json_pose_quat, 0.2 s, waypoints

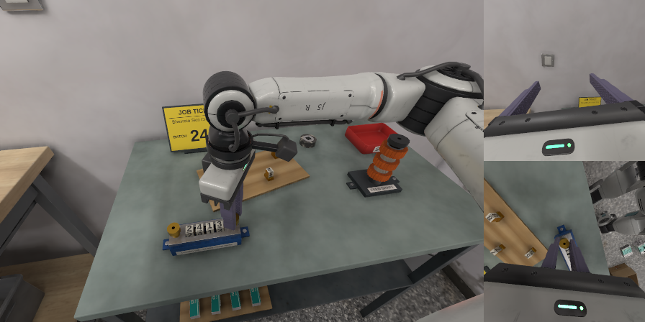R 394 -98 71, 1 0 -100, -77 64 0, 25. L 480 262 462, 94 -32 -7, -30 -93 22, 128. Base. Head -20 41. Camera 149 -29 451, 70 -26 -66, -34 -94 0
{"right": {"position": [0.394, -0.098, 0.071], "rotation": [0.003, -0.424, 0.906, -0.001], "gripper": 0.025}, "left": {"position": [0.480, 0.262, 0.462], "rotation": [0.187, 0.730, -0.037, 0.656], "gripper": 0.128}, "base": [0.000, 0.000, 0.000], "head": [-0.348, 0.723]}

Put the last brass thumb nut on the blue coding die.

{"right": {"position": [0.394, -0.098, 0.069], "gripper": 0.000}, "head": [-0.347, 0.723]}
